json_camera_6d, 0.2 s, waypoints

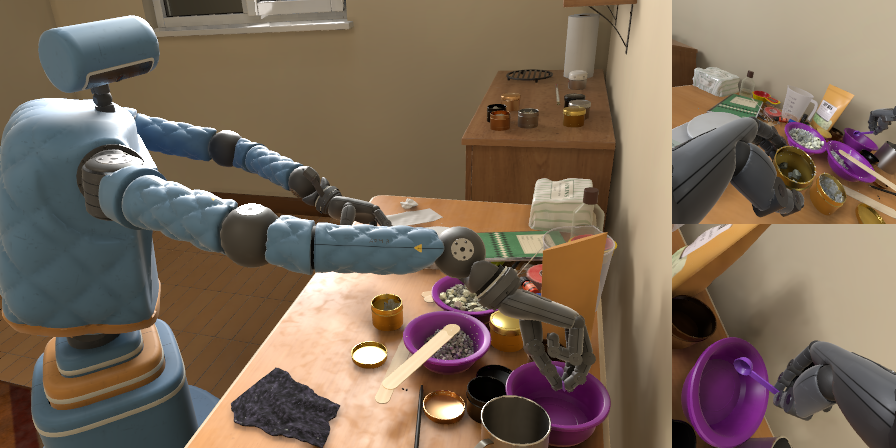R 309 211 787, 17 98 -6, 97 -18 -19, 0, tips 17 40 123, 24 54 124, 6 53 124, -14 42 56. L 73 43 1196, 21 84 -50, -98 16 -14, 52, tips 17 -10 124, 27 -80 125, 6 -78 125, -14 -43 57. Camera 667, -9 -90 -43
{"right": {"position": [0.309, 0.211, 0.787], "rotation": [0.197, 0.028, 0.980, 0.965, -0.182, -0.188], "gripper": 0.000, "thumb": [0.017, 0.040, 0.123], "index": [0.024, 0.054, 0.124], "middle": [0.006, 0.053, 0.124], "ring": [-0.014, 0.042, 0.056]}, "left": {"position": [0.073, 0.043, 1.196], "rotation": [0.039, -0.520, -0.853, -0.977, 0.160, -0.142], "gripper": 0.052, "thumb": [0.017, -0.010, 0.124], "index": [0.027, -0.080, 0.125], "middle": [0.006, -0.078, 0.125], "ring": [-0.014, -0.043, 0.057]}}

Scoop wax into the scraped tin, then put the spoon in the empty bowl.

{"right": {"position": [0.312, 0.234, 0.800], "rotation": [0.183, 0.026, 0.983, 0.967, -0.186, -0.175], "gripper": 0.000, "thumb": [0.020, 0.057, 0.116], "index": [0.023, 0.043, 0.120], "middle": [0.006, 0.047, 0.121], "ring": [-0.013, 0.042, 0.056]}, "left": {"position": [0.072, 0.043, 1.196], "rotation": [0.039, -0.520, -0.853, -0.977, 0.160, -0.142], "gripper": 0.038, "thumb": [0.018, -0.024, 0.123], "index": [0.026, -0.071, 0.124], "middle": [0.006, -0.071, 0.123], "ring": [-0.013, -0.043, 0.057]}}
